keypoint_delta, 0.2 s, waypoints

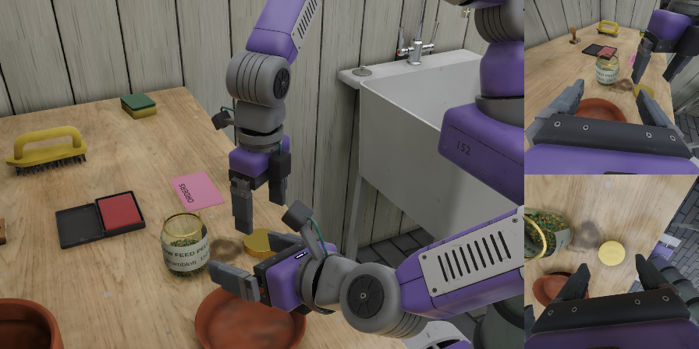R -7 468 641, 0 100 1, 58 -1 82, 82. L -24 447 507, -64 33 69, 75 8 66, 94. Camera 544, -1 53 85, 100 1 0

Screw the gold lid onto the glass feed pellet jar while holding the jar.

R500509501510500492490500504 L503512506478480499493494482
